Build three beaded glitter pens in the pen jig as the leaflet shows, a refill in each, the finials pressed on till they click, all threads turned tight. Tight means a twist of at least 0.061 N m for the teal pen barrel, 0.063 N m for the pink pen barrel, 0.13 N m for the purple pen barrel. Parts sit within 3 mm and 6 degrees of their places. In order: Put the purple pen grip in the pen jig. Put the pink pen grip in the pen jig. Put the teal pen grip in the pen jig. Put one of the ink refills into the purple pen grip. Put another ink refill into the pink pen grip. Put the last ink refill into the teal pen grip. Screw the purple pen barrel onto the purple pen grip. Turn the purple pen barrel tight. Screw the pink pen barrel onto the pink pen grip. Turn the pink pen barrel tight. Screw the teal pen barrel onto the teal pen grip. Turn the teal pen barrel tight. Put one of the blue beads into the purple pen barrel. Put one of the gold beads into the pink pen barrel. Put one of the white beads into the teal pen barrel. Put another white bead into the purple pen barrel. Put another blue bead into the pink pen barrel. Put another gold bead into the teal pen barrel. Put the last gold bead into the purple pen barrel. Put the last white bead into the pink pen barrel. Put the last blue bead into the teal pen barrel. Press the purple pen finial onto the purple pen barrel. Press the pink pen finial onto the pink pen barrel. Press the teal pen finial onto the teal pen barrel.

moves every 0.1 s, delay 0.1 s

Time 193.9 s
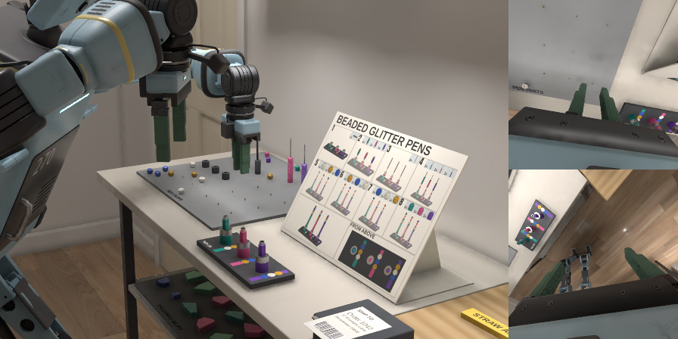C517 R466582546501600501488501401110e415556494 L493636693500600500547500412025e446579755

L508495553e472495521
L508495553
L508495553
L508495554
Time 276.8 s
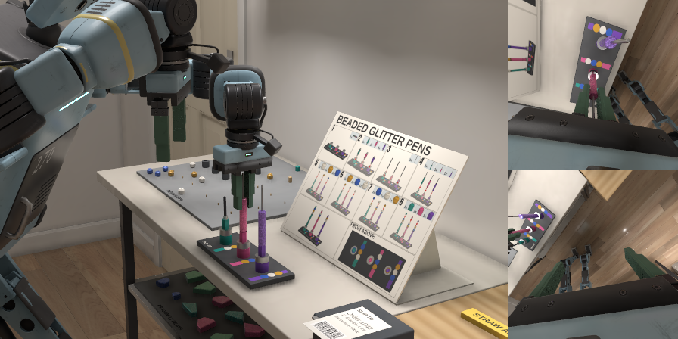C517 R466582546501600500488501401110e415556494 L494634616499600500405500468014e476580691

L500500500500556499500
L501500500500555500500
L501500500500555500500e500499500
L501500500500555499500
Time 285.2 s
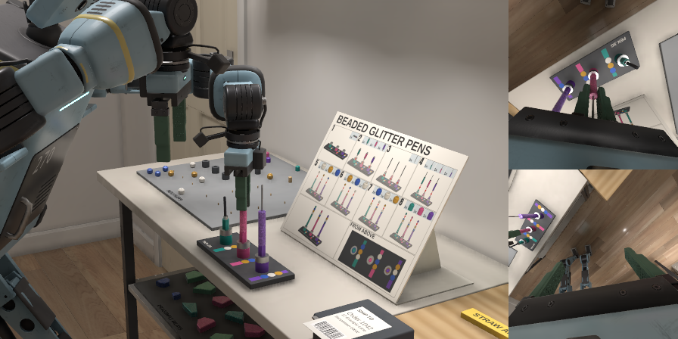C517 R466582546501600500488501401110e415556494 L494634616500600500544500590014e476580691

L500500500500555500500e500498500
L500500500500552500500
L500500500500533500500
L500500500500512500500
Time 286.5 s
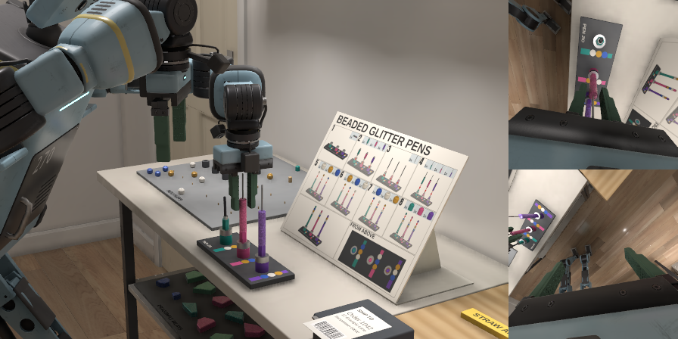C517 R466582546501600500488501401110e415556494 L494634616500600500589500546025e476580691

L500501500500447500500
L500500500500445500500
L500500500500444500500e500499500
L500500500500444501500
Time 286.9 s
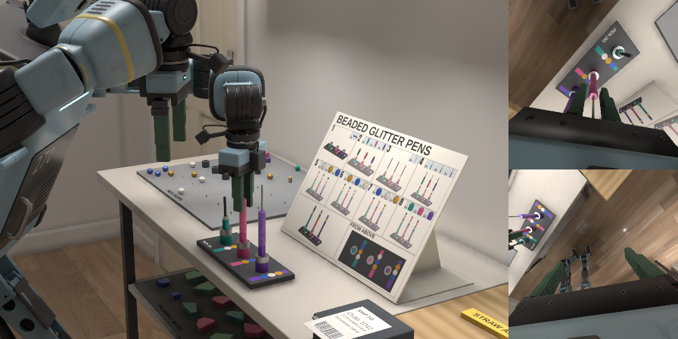C517 R466582546501600500488501401110e415556494 L494634616500600500532500595025e476580691

L500500500500445501500
L500500500500445500500e500500500
L500500500500445500500
L500500500500444500500
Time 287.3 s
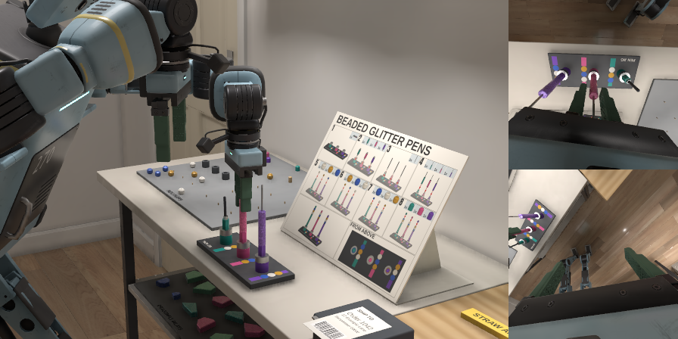C517 R466582546501600500488501401110e415556494 L494634616500600500453500588025e476580691

L500500500500444501500e500499500
L500500500500445501500
L500500500500445500500
L500500500500444500500e500500500
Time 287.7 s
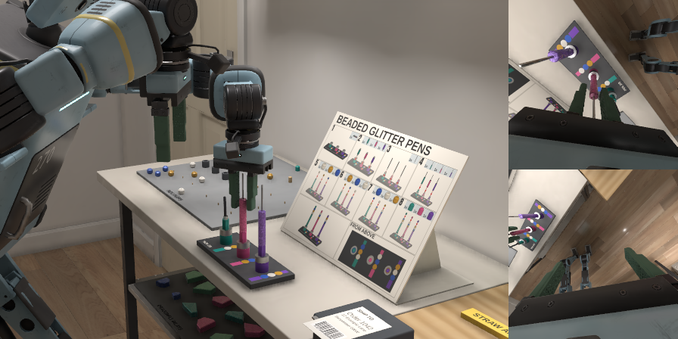C517 R466582546501600500488501401110e415556494 L494634616500600500403500526025e476580691

L500500500500444501500
L500500500500445501500
L500501500500445501500e500500500
L500499500500445500500
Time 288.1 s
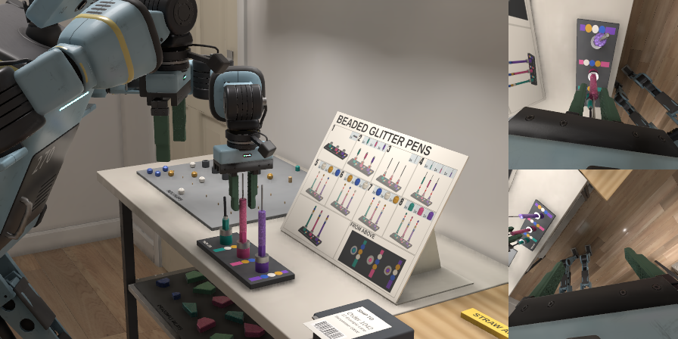C517 R466582546501600500488501401110e415556494 L494634616500600500415500447025e476580691

L500499500500444500500
L500500500500444500500e500500501
L500500500500445500500
L500500500500445501500
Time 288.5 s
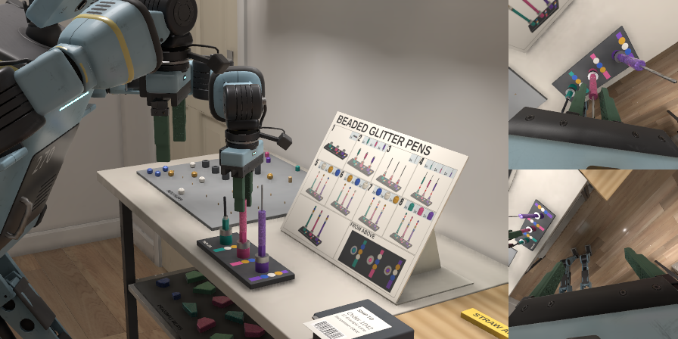C517 R466582546501600500488501401110e415556494 L494634616500600500481500402025e476580691

L500500500500445501500e500500500
L500500500500444500500
L500500500500444500500
L500501500500445500500e500501501
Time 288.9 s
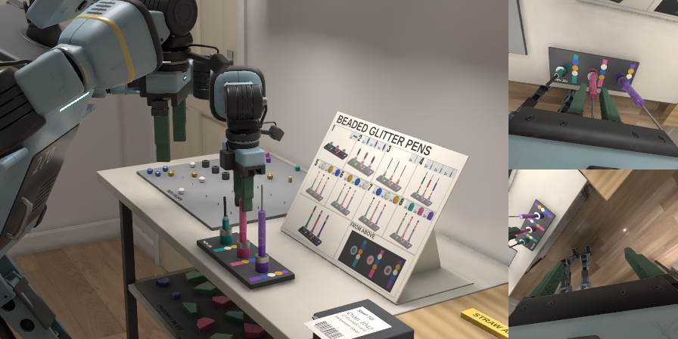C517 R466582546501600500488501401110e415556494 L494634616500600500559500419025e476581691

L501500500500445500500
L500499500500448500500
L500500500500467500500
L500500500500488500500
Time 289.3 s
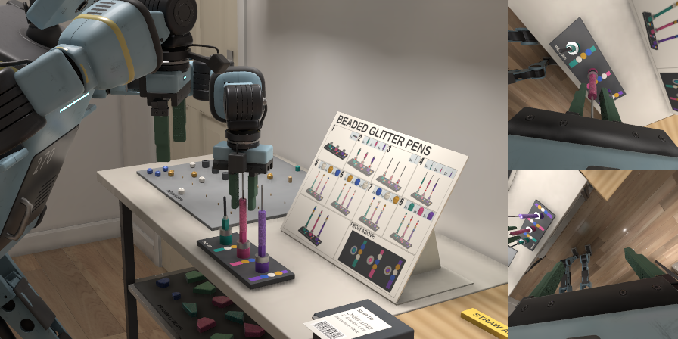C517 R466582546501600501488501401110e415556494 L494634616500600500598500482025e476582691

hold
L500500500500500500484
hold
hold
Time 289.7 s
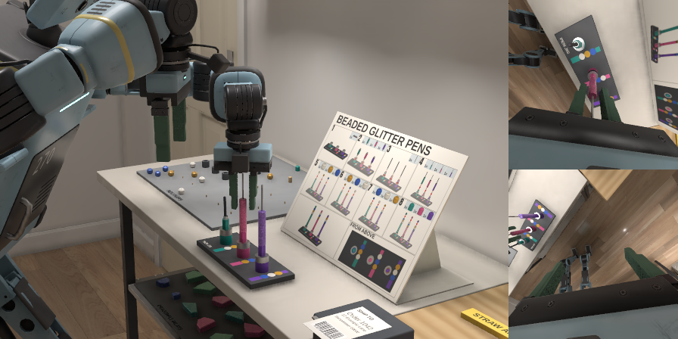C517 R466582546501600500488501401110e415556495 L494634616500600500599500486014e476582691

hold
L500500500500504500500
L500500500500523500500e500497500
L500500500500544500500
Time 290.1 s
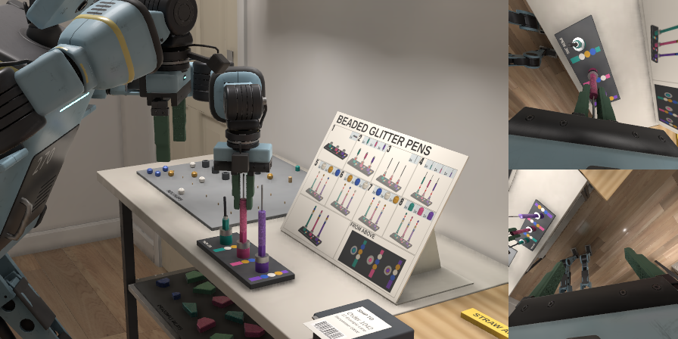C517 R466582546501600500488501401110e415556494 L494634616500600500598500480014e476581691

L500500500500554500500
L500500500500555500500e500498501
L500500500500556500500
L500500500500556499500
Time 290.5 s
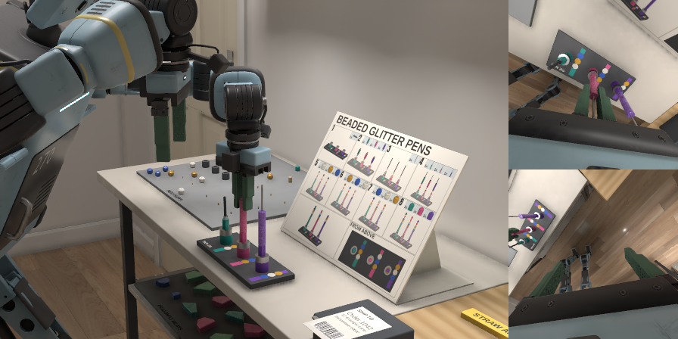C517 R466582546501600500488501401110e415556494 L494634616500600500556500417014e476581691

L500500500500556499500e500498500
L501500500500556500500
L501500500500556500500
L500500500500555499500e500498501
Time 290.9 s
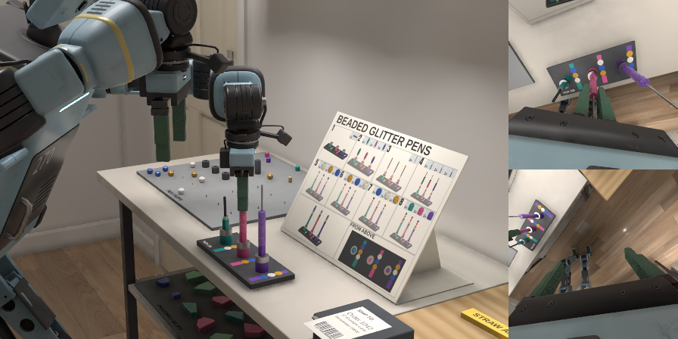C517 R466582546501600500488501401110e415556494 L494634616499600500477500403014e476581691

L500500500500546499500
L500500500500537499500
L500500500500533500500
L500500501500532500500
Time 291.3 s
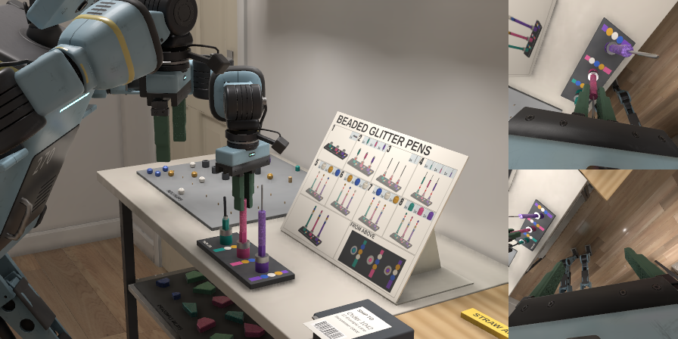C517 R466582546501600501488501401110e415556494 L494634616500600500423500436014e476581691

L500501500500531500500e500497500
L500501500500528500500
L500500500500518500500
hold
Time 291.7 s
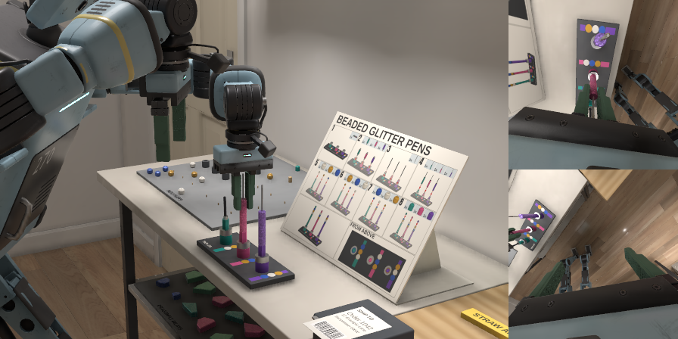C517 R466582546501600500488501401110e415556494 L494634616500600500404500472014e476580691

hold
hold
L500500500501490500500
L500500500501480500500
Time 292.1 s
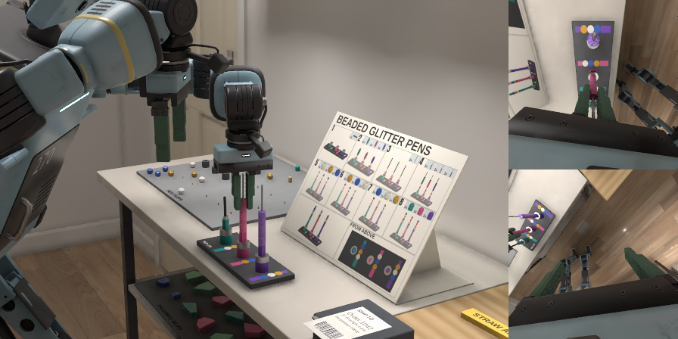C517 R466582546501600500488501401110e415556494 L494634616500600500404500473014e476580691

L500500501500483500500
L500500501500492500513
hold
hold
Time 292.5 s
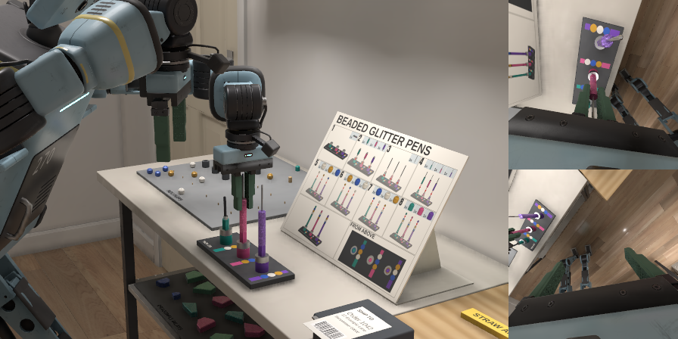C517 R466582546501600500488501401110e415556495 L494634616500600500411500455026e476580691

hold
L500498500
L500489500
L500476500
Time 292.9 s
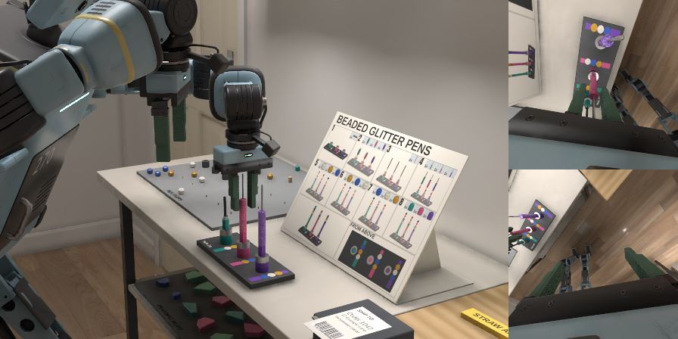C517 R466582546501600500488501401110e415556494 L494633616500600500411500455027e476579691

L500462499
L500452501500500500505e498473500
L499452509500499500500e498473506
L498459519500498500500e497477517
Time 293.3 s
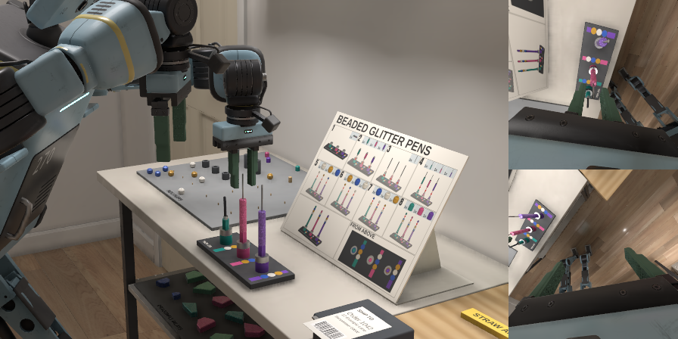C517 R466582546501600500488501401110e415556494 L494616617500600500411500455032e476569692

L497479530500494500500
L498493537500489500500
L498506540500487501500
L498506540500486500500
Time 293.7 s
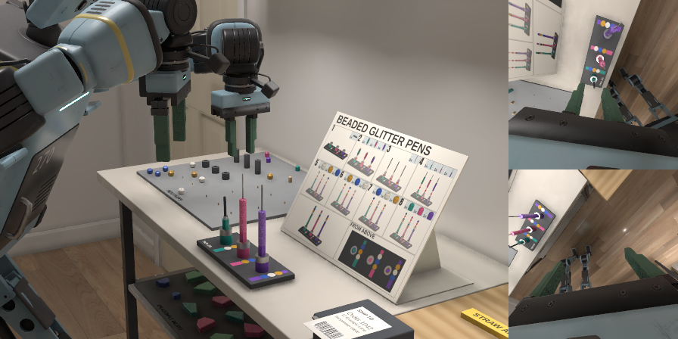C517 R466582546501600501488501401110e415556494 L493609630500600500417500445032e474568706

L497506539500485500500
L497506539500485501500
L499506540500484501500e487501537
L501506540501483500500
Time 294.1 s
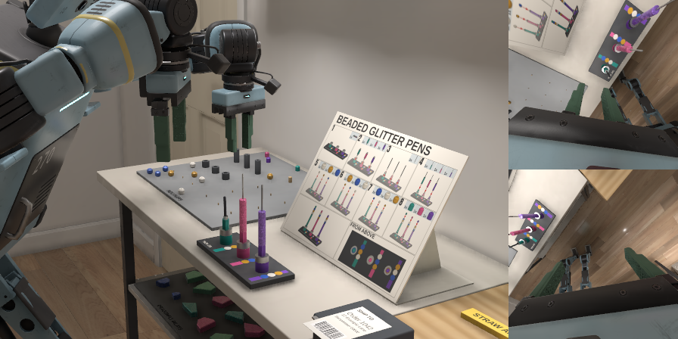C517 R466582546501600501488501401110e415556494 L492611647500600499431499428032e470570722

L503506540501483500500
L505507540500483500500
L509507539500482500500
L512506537500482500500
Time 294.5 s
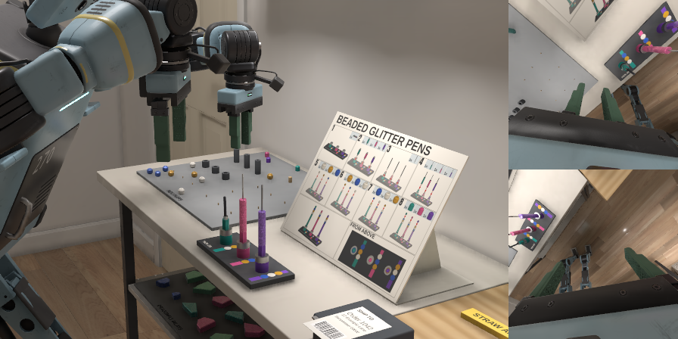C517 R466582546501600501488501401110e415556494 L493614664500600500452500412032e463572736

L516506536500482501500
L519507535500482500500
L522507533501482500500e490501513
L525506531501482500500e493501509
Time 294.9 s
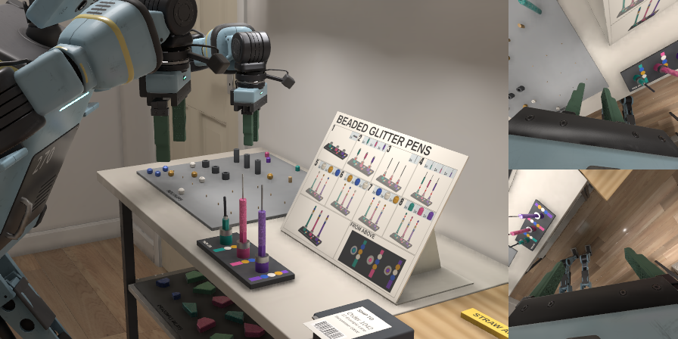C517 R466582546501600501488501401110e415556494 L500617679500600500477500403032e457574743

L528506528500482500500e496501505
L529507527500482500500
L531506525500483500500
L532506523500483500500
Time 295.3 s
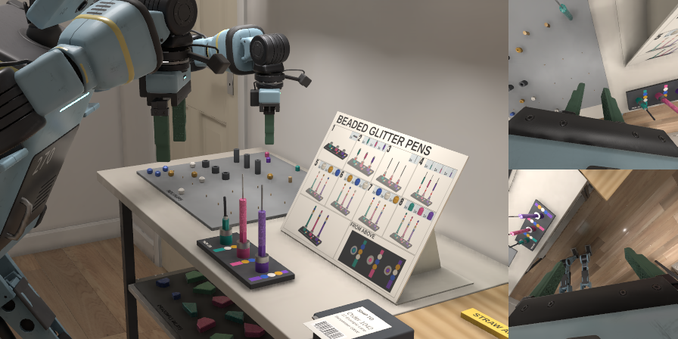C517 R466582546501600501488501401110e415556494 L512620692500600500504500400032e457575744

L533506522500484499500
L533506522500484499500
L533506523500485500500
L533506523501486500500
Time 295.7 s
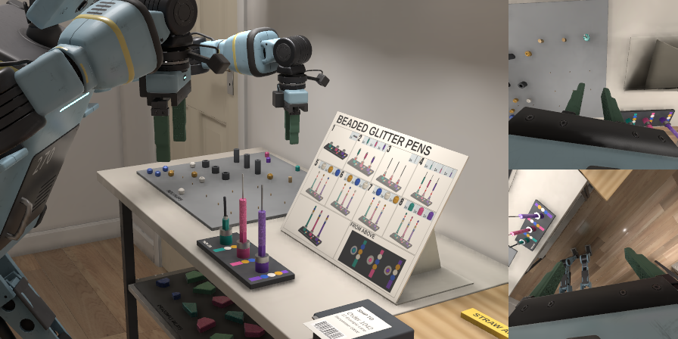C517 R466582546501600500488501401110e415556494 L526622701500600499528500404032e461576739

L532506522501487500500
L530506520500488499500
L524510516500491499500
L516513510
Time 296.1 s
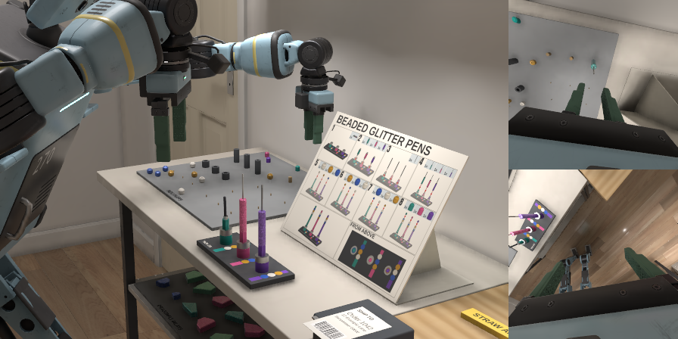C517 R466582546501600500488501401110e415556494 L539625711500600500545500411032e466577731

L508509505
L502503502
L500500500500499499500
hold
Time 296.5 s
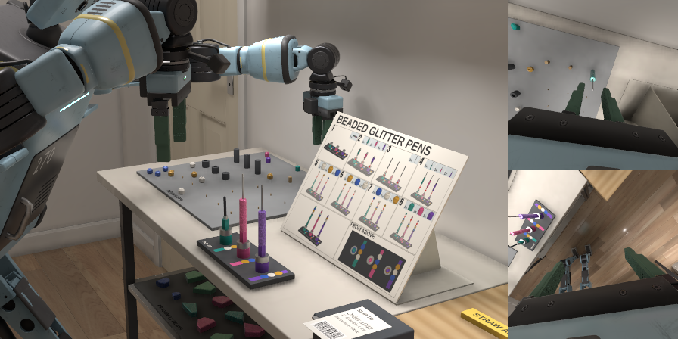C517 R466582546501600500488501401110e415556494 L542628713500600500547500412032e467578729

L500500500500500500500
hold
hold
L498509498e499500502
L496518497
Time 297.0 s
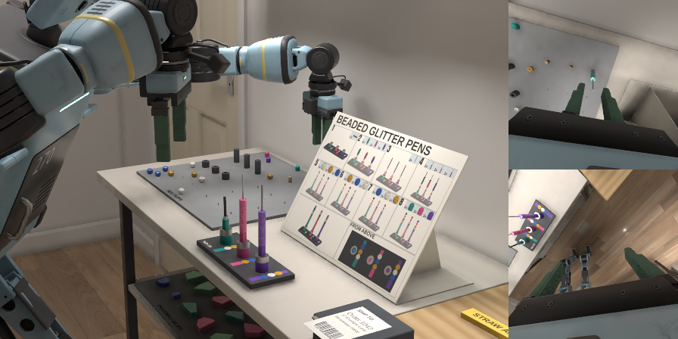C517 R466582546501600500488501401110e415556494 L542628713500600500547500412032e467578730

L497525498
L499529499
L500530500
L500528500
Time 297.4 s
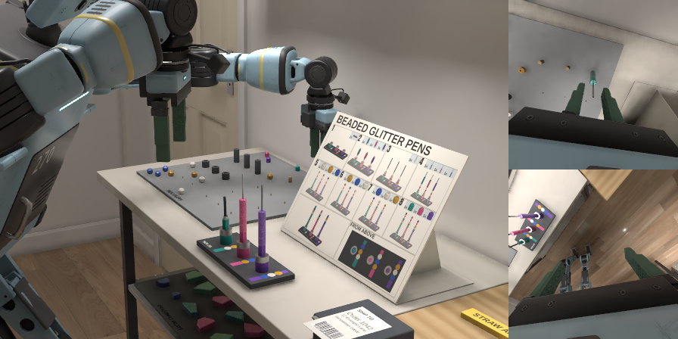C517 R466582546501600500488501401110e415556494 L541640712500600500547500412032e466583730

L500523500
L500517500
L500510500
L500504500
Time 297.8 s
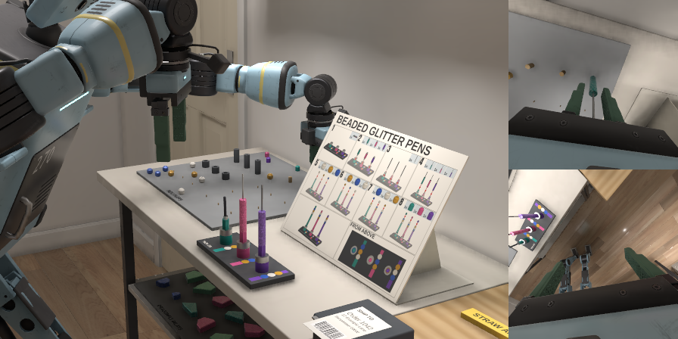C517 R466582546501600500488501401110e415556494 L541649712500600500547500412032e466587729

hold
L500500500500500500479
hold
hold
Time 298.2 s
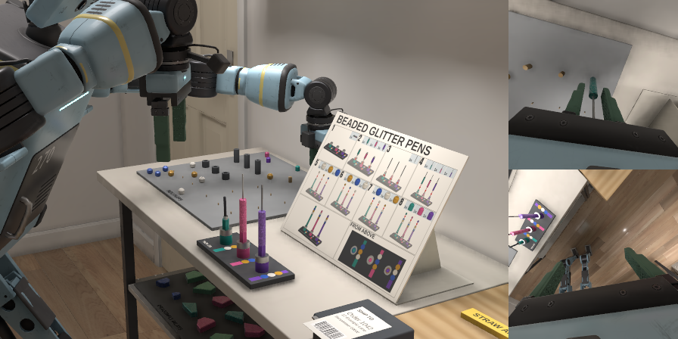C517 R466582546501600500488501401110e415556494 L541649712500600500547500412018e466587729

hold
L500498500
L500489500
L497479498
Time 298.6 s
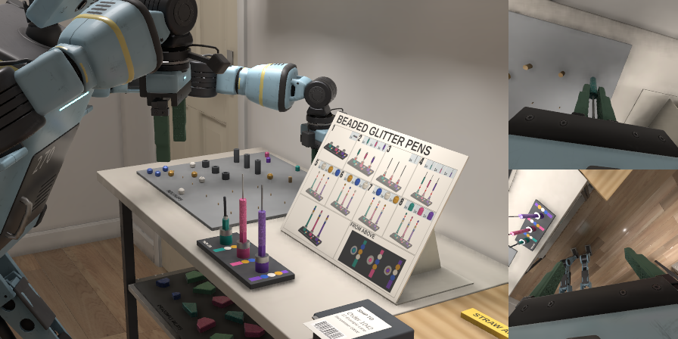C517 R466582546501600500488501401110e415556494 L541647712500600500547500412014e466586730

L484476490500497500500
L470479481500494500500e487488525
L461482475500492500500
L457485472500491501500
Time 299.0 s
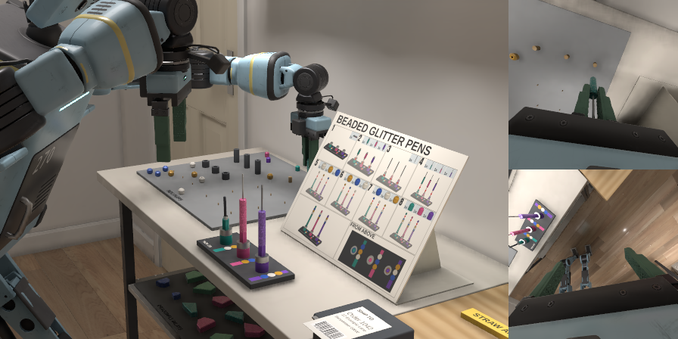C517 R466582546501600501488501401110e415556494 L530638705501600500553500415014e461582739

L456487471500489501500
L456487471499488501500
L456487471499487501500
L457486469500487501500e495493506
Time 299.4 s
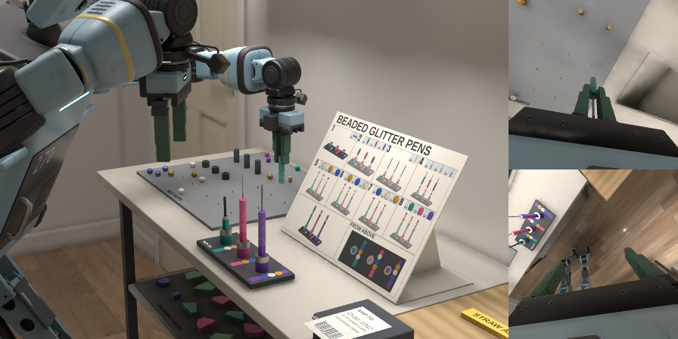C517 R466582546501600501488501401110e415556494 L512633693501600500567500426014e456580745

L460486465500487501500e501491499
L464486462500487501500
L468486459499487501500
L473485456499487500500
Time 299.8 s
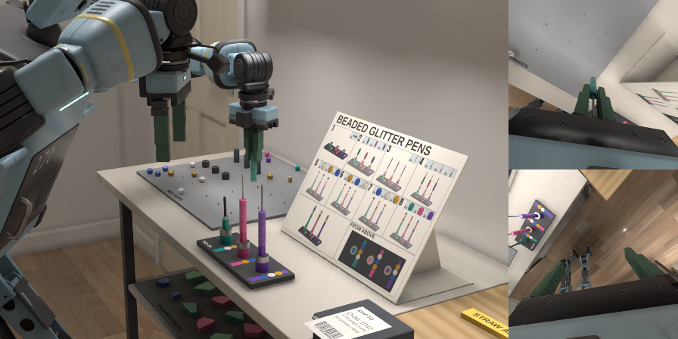C517 R466582546501600500488501401110e415556494 L496626677500600500580500440014e458577743

L478486453500487500500
L482487451500487501500e522490466
L487487449500488501500e522487461
L490486449500489500500
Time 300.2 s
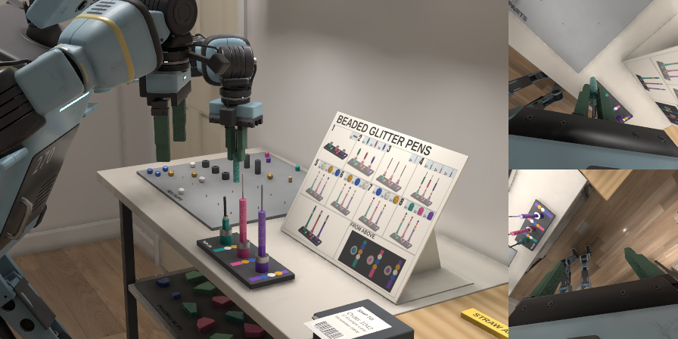C517 R466582546501600500488501401110e415556494 L488621656500600501590501456014e467573729

L491486449499490500500
L491489452499491500500
L493496463500493500500
L496504476500496500500
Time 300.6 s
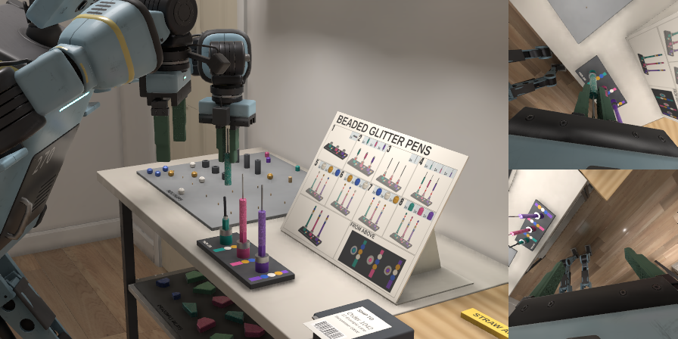C517 R466582546501600500488501401110e415556494 L485616637500600501595500468014e473570712

L499505489
L500502497
hold
hold
L499506501
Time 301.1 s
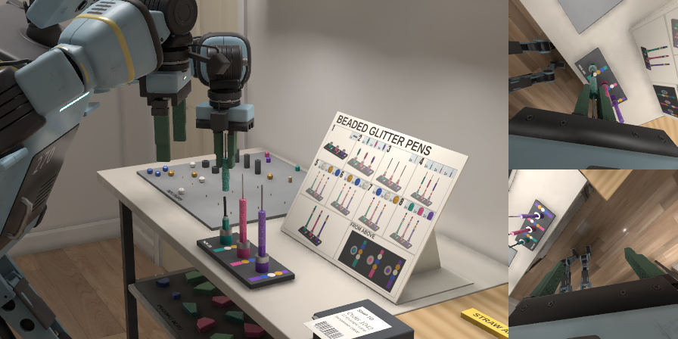C517 R466582546501600500488501401110e415556494 L485617634500600500595500469014e474571709

L499513502
L499517502
L500518501
L501520500
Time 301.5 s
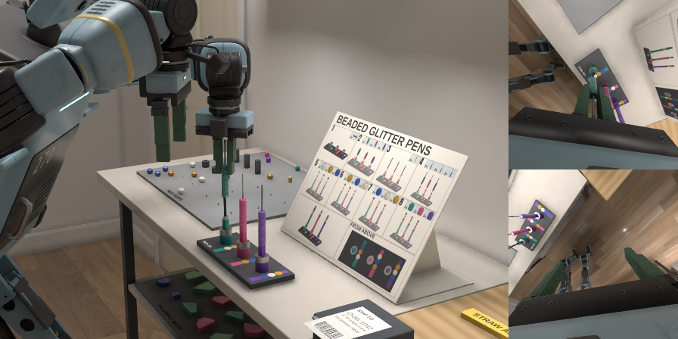C517 R466582546501600500488501401110e415556494 L484623634500600500595500469014e474575710

L500521500e500508501
L500518500
L500514500
L500510500
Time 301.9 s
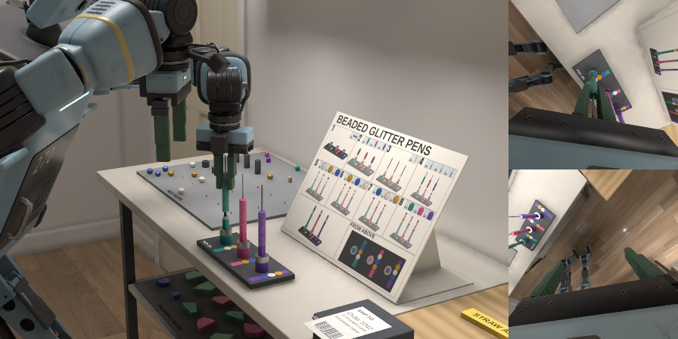C517 R466582546501600500488501401110e415556494 L484631634500600500595500469014e474578710

L500506500500503500500
L500503500500522500500
L500502500500543499500
L500502500500553500500e500499500
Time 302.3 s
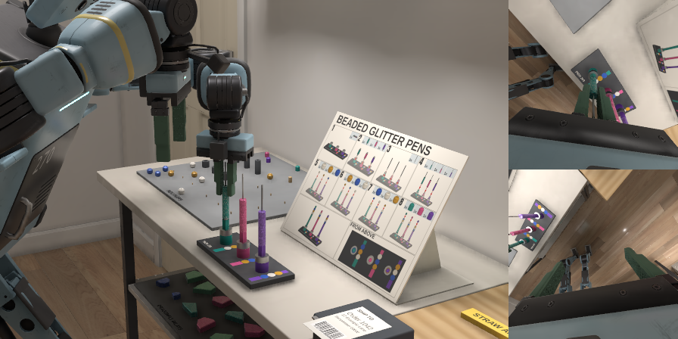C517 R466582546501600500488501401110e415556494 L484633634500600500586500449014e474579710

L500502500500555500500
L500502500500555500500
L500502500500555500500
L500502500500555500500e500499500
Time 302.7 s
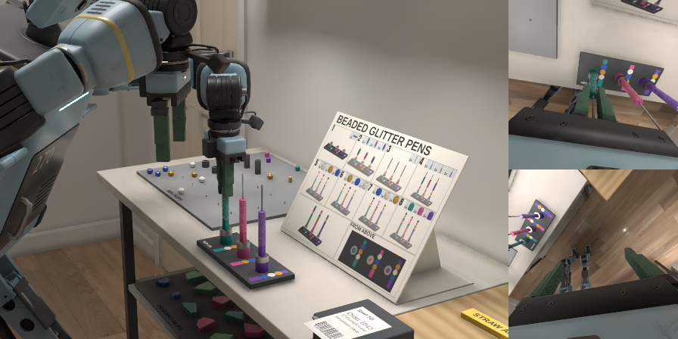C517 R466582546501600500488501401110e415556494 L484633634500600500524500403014e474579710

L500502500500556499500
L500502500500556499500
L500502500501555500500
L500502500501555500500e500499500
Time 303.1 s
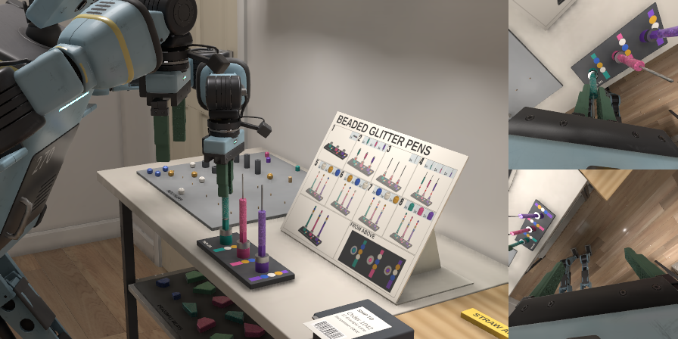C517 R466582546501600500488501401110e415556494 L484633634500600500447500415014e474579710

L500502500500556500500
L500502501500556500500
L500502501500555499500e500499500
L500502501500555499500
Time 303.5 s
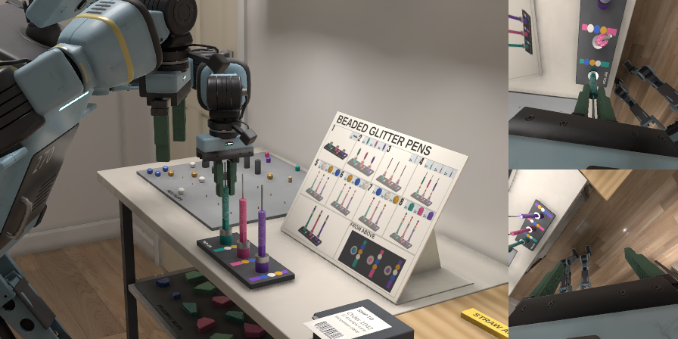C517 R466582546501600500488501401110e415556494 L484633634500600500402500480014e474579710

L500502500501555500500
L500502500501555500500
L500502501500555499500e500499500
L500502501500556499500
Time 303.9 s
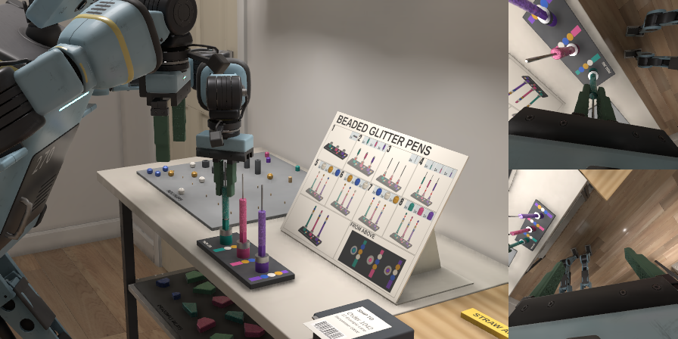C517 R466582546501600501488501401110e415556494 L484633634500600500418500557014e474579710

L500502501500556500500
L501502500501555500500
L501502500501555500500e500498500
L500502500500556499500
